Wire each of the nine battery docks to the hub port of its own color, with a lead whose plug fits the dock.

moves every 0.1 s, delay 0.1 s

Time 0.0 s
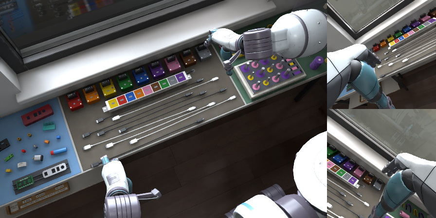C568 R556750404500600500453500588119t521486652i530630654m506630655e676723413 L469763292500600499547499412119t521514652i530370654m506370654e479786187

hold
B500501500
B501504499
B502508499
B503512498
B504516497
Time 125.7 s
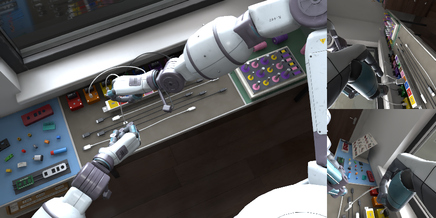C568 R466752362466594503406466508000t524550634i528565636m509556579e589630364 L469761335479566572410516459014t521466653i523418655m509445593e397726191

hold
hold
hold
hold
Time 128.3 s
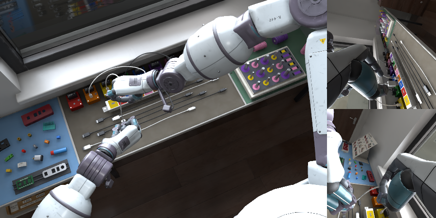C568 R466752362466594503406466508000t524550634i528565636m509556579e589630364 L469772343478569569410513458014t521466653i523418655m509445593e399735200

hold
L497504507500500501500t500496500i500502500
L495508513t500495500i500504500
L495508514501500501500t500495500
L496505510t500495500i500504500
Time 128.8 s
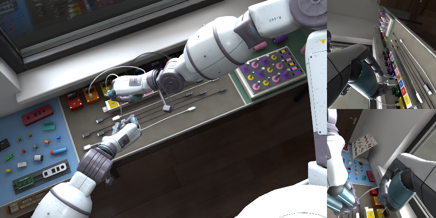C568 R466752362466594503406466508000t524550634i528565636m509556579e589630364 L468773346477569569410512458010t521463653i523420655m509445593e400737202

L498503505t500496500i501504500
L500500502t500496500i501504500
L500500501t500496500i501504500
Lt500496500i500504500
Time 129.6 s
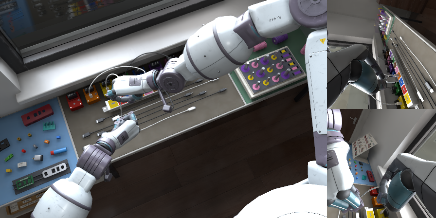C568 R466752362466594503406466508000t524550634i528565636m509556579e589630364 L467775349477568570410512458000t522453653i524429655m509445593e400738204

R499501501 L499501501t500498499i500501499
R494507507500497501500 L495504508500499500500t500494498i501506498m500500498
R489514514500494502500 L491508516501499500500m500501496
R490516519499493502500 L491509518501499499500i501506499
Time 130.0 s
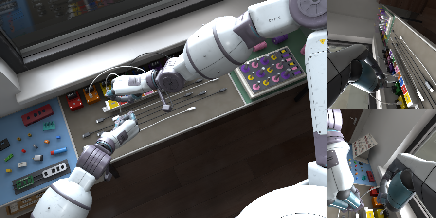C568 R465753363465594503407465506000t524550634i528566636m509556579e590633366 L466775350476568570410512458000t522451653i524430655m509445592e401739205

R491511519499494502500 L492507517501499499500m500500496
R492508516500495502500 L494506514502499500500m500500497
R491508514500495502500 L493506511502499500500m500500497
R491510515500495502500e528580507 L492507511501499500500
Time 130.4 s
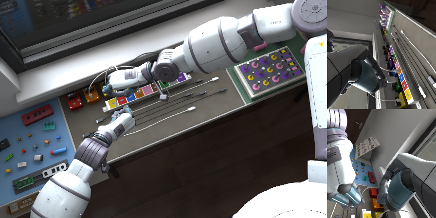C568 R461758370463593499407463498000t524550634i528566636m509556579e600657373 L463779358476567571411513457000t522452654i525431655m509446587e402741208

R492512518500495502500e523584502 L491507514501499500500
R492513520500494503500e514577497 L492508517501499500500
R491513519499494503500e504565494 L492509516501499499500
R490512518500494503500 L491508515502499499500t500493498i501506498m500499499
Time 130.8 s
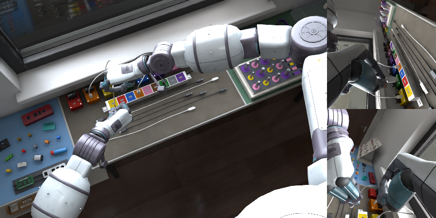C568 R457763377462592495408462490000t524550634i528565636m509556579e608689374 L459782363475566571411514456000t522452654i525431655m509446586e403743212

R487514520500493503500 L490508518m500499498
R484521528500490503500 L488513525501499500500
R483525532499489504500e463547486 L486517530
R485525529499489504500 L487522527m500500499e505506521
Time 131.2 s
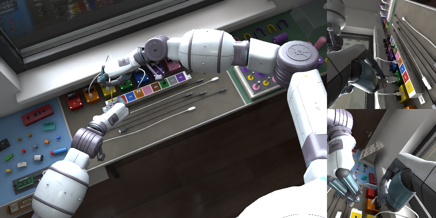C568 R452769386459591490412458479000t524550634i528565636m509556579e603712370 L455786372475565572412516455000t522452654i525431655m509445584e404744218

R488519521500490503500 L491522520t500492498
R493516510501492502500 L496522509i501507498m500500499
R496509504501495502500 L499513503t500491498i501508498m500500498
L500506499
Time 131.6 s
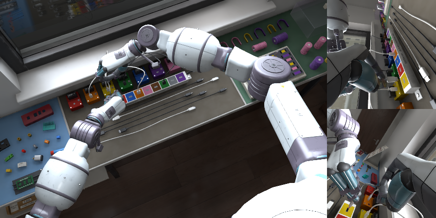C568 R446778395457588482418453467000t524550634i528565636m509556579e588724365 L451796381475565572412516455000t522451654i525431655m509445583e406746226

Lm500500498
L500501500t500490497i501509497
Lm500499498
hold
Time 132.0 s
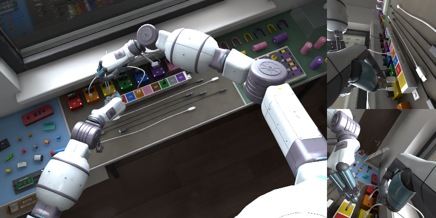C568 R446779396456588482419453465000t524550634i528565636m509556579e586725365 L451797381474564572412516455000t522451654i524431656m509445581e406747226

hold
R500500500 L501500500500499501500m500500499
R500501500 L501501500499498502500
R500502500 L501502500499498502500
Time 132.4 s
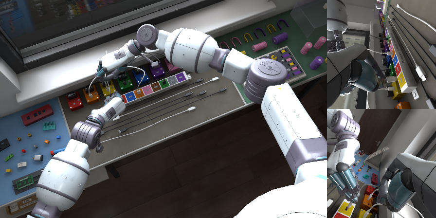C568 R446779396457588482419453465000t524550634i528565636m509556579e586725365 L451797381474564572412515454000t522451654i524431655m509444579e406747226

L500500500500498502500
R500501500 L501501499500497503500
R500502500 L501502499499497503500
R500502500 L501502500499498502500
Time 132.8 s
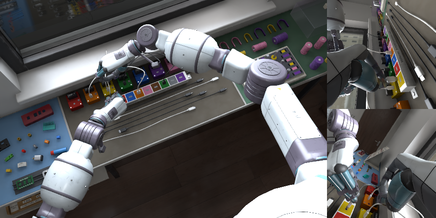C568 R446779396456588482419453465000t524550634i528565636m509556579e586725365 L451798381469564570413512451000t522451654i524431655m509444579e410752225

R500501500 L500501500499498502500
R500501500 L500501500500497502500
R500502500 L500502500500497502500
R500503500 L501504499
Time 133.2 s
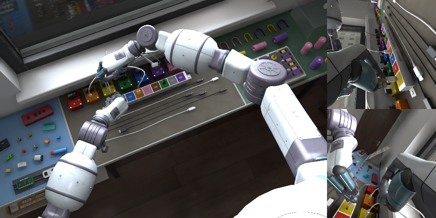C568 R446780396457588482419453465000t524550634i528565636m509556579e585725364 L451799380465564569415509448000t522451654i524431655m509444579e413755224

R500505500 L500504500500500501500
R500506500 L499505500
R500506500 L499506500
R500505500 L499509499
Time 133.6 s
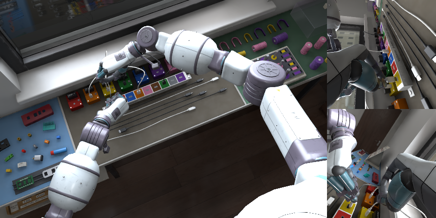C568 R446782396456588482419453465000t524550634i528565636m509556579e585727364 L451800380463563568415507447000t522451654i524431655m509444579e414757224

R500504500 L498512499
L497514499
L496515499i502511497
L495517499
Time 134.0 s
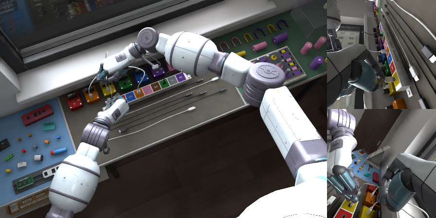C568 R447783395456588482419453465000t524550634i528565636m509556579e584727363 L451801380463562569415508448000t518450653i524429656m509444579e414757224

L495520499
hold
hold
hold
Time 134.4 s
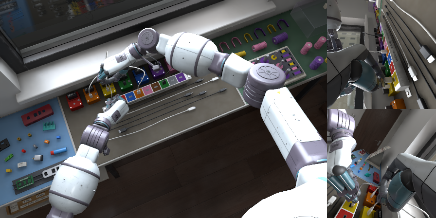C568 R447783395456588482419453465000t524550634i528565636m509556579e584728363 L451802379464562570415509448000t518449653i524428656m509444579e414757223

hold
hold
hold
R497500504
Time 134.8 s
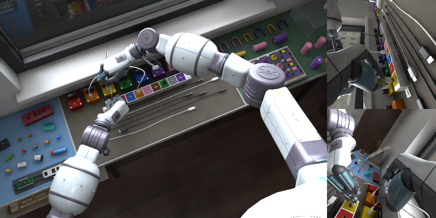C568 R447783395456588482419453465000t524550634i528565636m509556579e584728363 L451802379464562570415510448000t518449653i524428656m509444579e414757223

R497500506
R496500507
R497500506
hold
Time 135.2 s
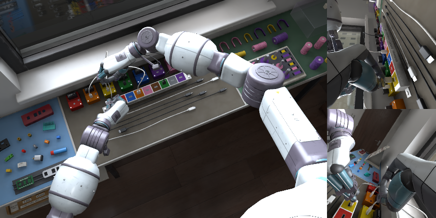C568 R446783396456588482419453465000t524550634i528565636m509556579e583728363 L451802379464562570415510448000t518449653i524428656m509444579e414757223

hold
L495518502
L495513503
L496506503
L497500503
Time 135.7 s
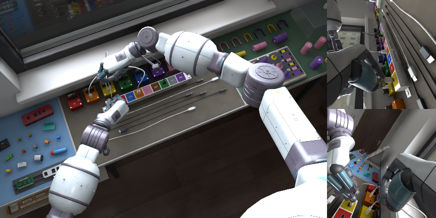C568 R446783396456588482419453465000t524550634i528565636m509556579e583728363 L451802379464562570415509448000t518449653i524428656m509444579e414757223

L499494503
L500489502
L502486501t503493498i501510497
L502492499t503495499i501508498m500500502
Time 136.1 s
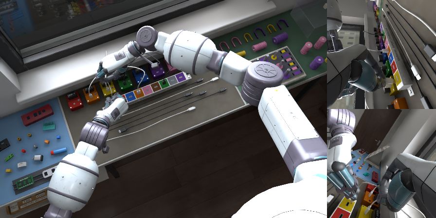C568 R446783397456588482419453465000t524550634i528565636m509556579e584727364 L450799380463563568415508447000t519449653i525429656m509444579e413756224

Lm500501503
L500503500m500501504
Lm500501504
hold
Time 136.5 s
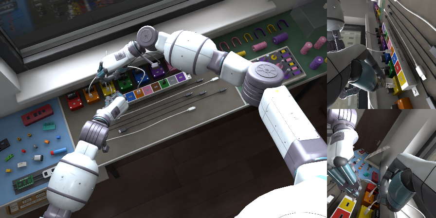C568 R446783397456588482419453465000t524550634i528565636m509556579e584727363 L451796380463563568415507447000t519450654i525430656m509445582e413756224

hold
L501503499
L501504499
hold
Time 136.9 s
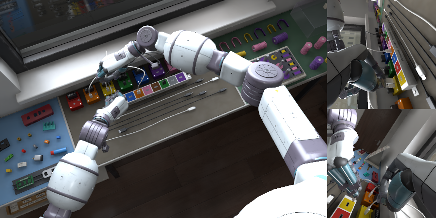C568 R446783397456588482419453465000t524550634i528565636m509556579e584727363 L451797380463563568415507447000t519450654i525430656m509445584e413756224

hold
hold
L500502499499499498500
L500502499498498496500
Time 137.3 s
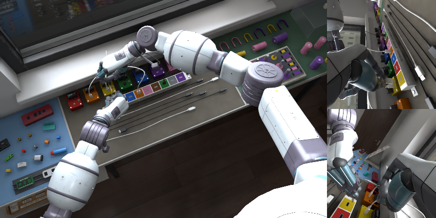C568 R446783397456588482419453465000t524550634i528565636m509556579e584727363 L451797380463563568415508447000t519450654i525430656m509445584e413756224

L500501500497498495500
L500501501497498494500
L499502500497498494500
L499503500497497494500
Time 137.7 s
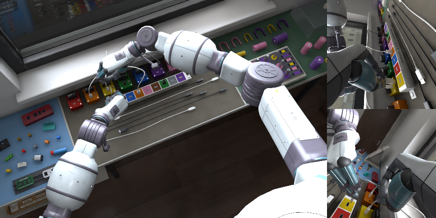C568 R446783397456588482419453465000t524550634i528565636m509556579e584727363 L451798380466569564418512444000t519450654i525430656m509445584e413756225

L499502500497497495500
L500501500497498495500
L500501500497498495500
L499502500498498495500
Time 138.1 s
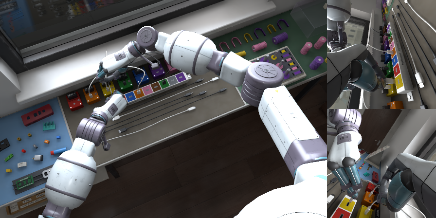C568 R446783397456588482419453465000t524550634i528565636m509556579e583727363 L451798380470574560421516441000t519450654i525430656m509445584e413756226

L499502500499499497500
hold
hold
hold
hold
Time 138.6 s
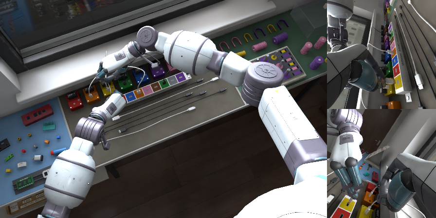C568 R446783397456588482419453465000t524550634i528565636m509556579e583727363 L451799380472576559422518439000t519450654i525430656m509445584e413756226

hold
L500499500
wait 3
R500502500 L500502500499499500500
R500503500 L500503501497498499500
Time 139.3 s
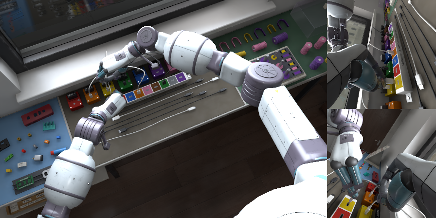C568 R446783397456588482419453465000t524550634i528565636m509556579e583727363 L451798380472576559422518439000t519450654i525430656m509445584e413756226

R500504500 L500503501497498499500
R500504500 L500503502498498499500
R500505500 L500504501
R500506500 L500505500
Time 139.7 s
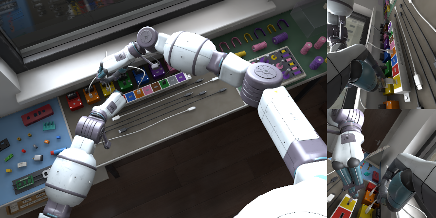C568 R446784397456588482419453465000t524550634i528565636m509556579e583728363 L451800380471578555424516437000t519450654i525430656m509445584e414757228

R500506500 L500506499
R500506500 L500507500
R500505500 L499509499
L498511499499500500500
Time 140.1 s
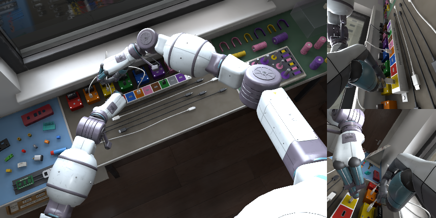C568 R446787397456588482419453465000t524550634i528565636m509556579e582729362 L451801380471578555425517436000t519450654i525430656m509445584e415757227

L497513499t503493498i501509497
R499501501 L497514499t504493498i501510497m500500499
L497517498t505492498i502511497m500500498
L496515499m500499497
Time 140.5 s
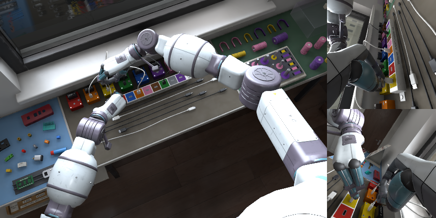C568 R446788396456588482419453465000t524550634i528565636m509556579e582730362 L450804380471578555425517437000t518449653i524429656m509445584e415757227

L496516499t504492498i502513496m500499497
Lm500499497
hold
hold
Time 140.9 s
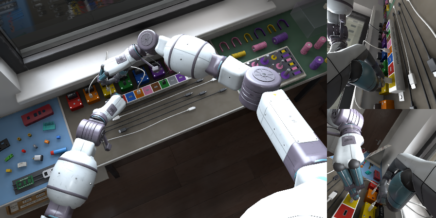C568 R446788396456588482419453465000t524550634i528565636m509556579e582730362 L450804380471577556425518437000t517448653i524428657m509444581e415757227

hold
hold
R499499502
hold
hold
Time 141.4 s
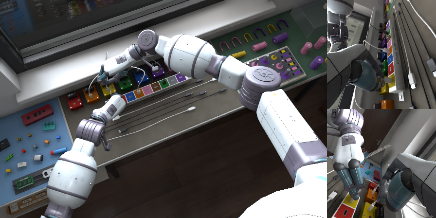C568 R446788396456588482419453465000t524550634i528565636m509556579e582730362 L450804380472577557425518437000t517447653i524427656m509444580e415758226

hold
Rt501508497i501492497m500500501 L498508500t505495499i502512497
Rt500493509i498509510m500499506 L500502500t504503500i501505498m500501505
Rt501470517i495532517m500498510 L500500501t504511500i500498498m500500507
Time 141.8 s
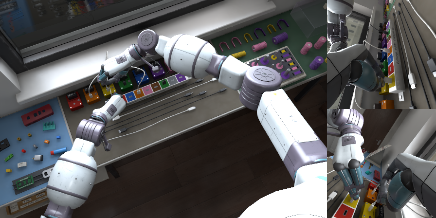C568 R446788396456588482419453465000t524550635i528565636m509556579e582730362 L450804380472578556425518437000t517447653i524427657m509444580e415758226

Rt493466516i494540516m500499508 Lt504513500i500494498m500502510
R500499499t499469510m500501508 L500500499t503513500m499501509
R500500498500500499500m500500505 L501498498t501507500i499495499m499502505
R500499499501500496500t501492501e499489503 L503491494t500502500i500499500m500500503e501501495
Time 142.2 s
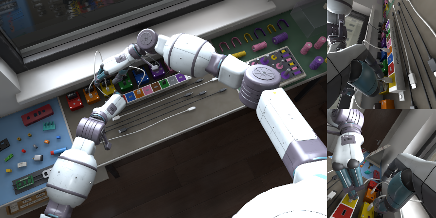C568 R446787397456588482419453465040t521518652i522603654m509554589e582730362 L450803380471578555425516436005t522460653i524423654m509446590e414758227

R500498500503500494500i500501500e498483506 L506485488m500499501
R500497500504500492500 L508480479501502501500
R500498498503500491500 L508478471502504502500
R500497498503500490500 L508478462504507503500
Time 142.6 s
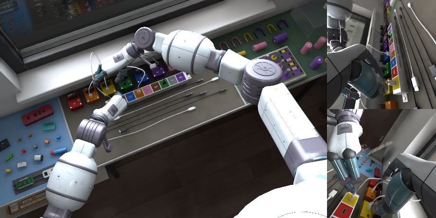C568 R446786397463592485416461464049t522510654i521605655m509554593e582723364 L453797375471578556424516437008t522462653i524422654m508446593e413756223

R500496499504500490500 L507478457506509504500
R500496500504500491500 L504480453507509504500
R500497499504500491500 L499481453506508504500
R500496500504500490500 L492483454505503504500
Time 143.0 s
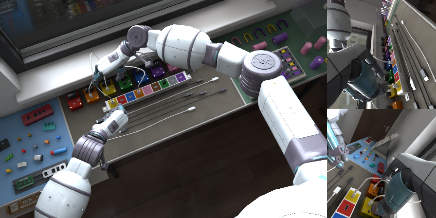C568 R447784397477597490411475462049t521510653i521606655m509554593e579715367 L455786358473571565417517447008t522462653i524422654m508446593e405746206

R499495500504500490500e487476504 L484485456504498503500
R499496499503499491500e488478503 L477491461502494502500
R500494499503499492500e489481502 L473494468501490501500e501482461
R501490500502500494500e495484502 L471497472500488500500e507490464
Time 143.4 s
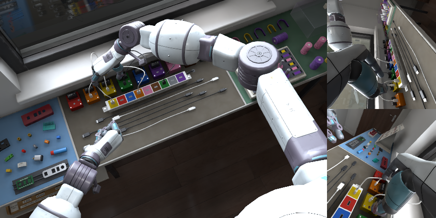C568 R447782397490599496409489461049t522510653i521606655m509554593e575706369 L449779340469566569416516447008t522462653i524422654m508446593e401733186

R501483501e500485503 L471496474500487500500
R502481501 L471498474500487500500
R502479500 L469498474500486501500
R502476501 L467497473500485501500
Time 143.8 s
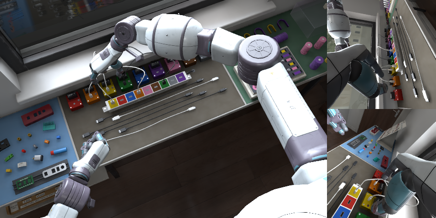C568 R448776397495600498408495461049t522510653i521606655m509554593e574700370 L436778328458566562427516434008t522462653i524422654m508446593e404729171

R502477501 L466497471500485500500
R502475501e505484503 L466497471500485500500
R503469500e506479504 L470498476500487501500
R505464499e509478504 L478499482500490501500
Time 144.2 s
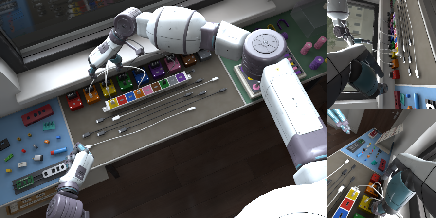C568 R449765398495600498408495461049t522510653i521606655m509554593e576694371 L422776316446566552442516420008t522462653i524422654m508446593e412730157

R507459496e512476504 L488500490499494501500
R508455495e513474504
R506460496e511477503 L499500500
R505472497e507485502 L500501500500499500500
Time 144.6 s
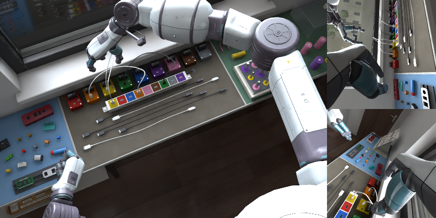C568 R451747396495600499408495461049t522510653i521606655m509554593e582683373 L415775311441566547450515415008t522462653i524422654m508446593e416732152

R502485498 L500501500
R500493500
R500500500
hold
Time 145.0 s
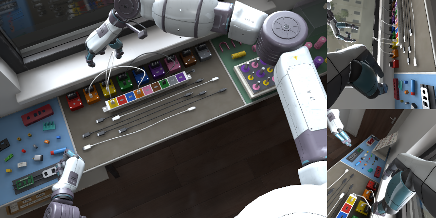C568 R453739395495600498408495461049t522510653i521606655m509554593e584678374 L415775310441566546450516415008t522462653i524422654m508446593e417733152

hold
hold
hold
R501501498
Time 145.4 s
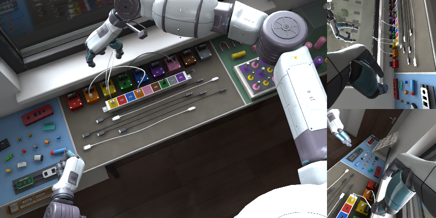C568 R453739395495600498408495461049t522510653i521606655m509554593e584679374 L415775310441566546450515415008t522462653i524422654m508446593e417733152

hold
R501501499
hold
hold
R502502491500504500500t500501499i500499500 Lt500502500i499497500
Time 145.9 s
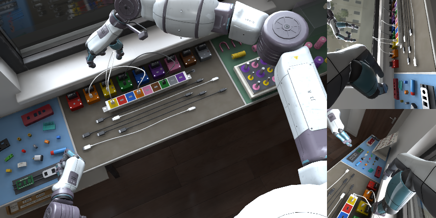C568 R453740395495600498408495461049t522510653i521606655m509554593e584679374 L415775310441566546450515415008t522462653i524422654m508446593e417733152

R505504481500508500500t500505495i500495495 Lt500504500i499496500
R508506471500513500500t501509488i501492489e524483502
R510508464499517500500t502512482i502491485e524474501
R511509460499518500500t502508485i503492486e520467499
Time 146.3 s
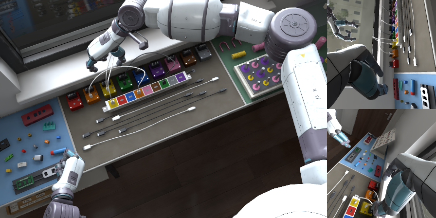C568 R455742388495600499404495471040t522516648i522599649m509554593e590675375 L415775311441566546450515415013t521465653i523419654m508445593e417733152

R510511459499518500500t501507491i502491491e513463497
R508510462498517500500t501508497i502491496e504460495
R508509465498515500500t500510499i501491499e500466495
R508511468498515499500i501490500e501486498
